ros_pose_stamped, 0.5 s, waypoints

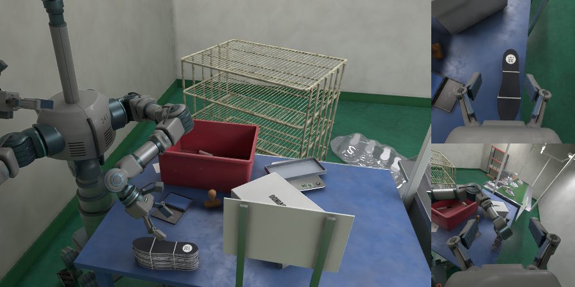R 296 -167 1285, 64 76 -16, 74 -53 41, 96. L 571 -16 914, 50 41 -76, 63 -78 0, 83. Base. Camera 1185 -420 1662, -60 60 -53, 71 70 0
right_pose: {position: {x: 0.2965, y: -0.1668, z: 1.2846}, orientation: {x: -0.605, y: -0.461, z: -0.633, w: 0.142}}
right_gripper: {position: 0.0960}
left_pose: {position: {x: 0.5706, y: -0.0162, z: 0.9139}, orientation: {x: -0.885, y: -0.313, z: -0.326, w: 0.115}}
left_gripper: {position: 0.0826}
base: {forward: 0.0000, left: 0.0000, turn_left: 0.000}

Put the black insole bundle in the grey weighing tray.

right_pose: {position: {x: 0.2965, y: -0.1663, z: 1.2843}, orientation: {x: -0.605, y: -0.462, z: -0.632, w: 0.141}}
left_pose: {position: {x: 0.5520, y: -0.0538, z: 0.8937}, orientation: {x: -0.889, y: -0.298, z: -0.330, w: 0.109}}
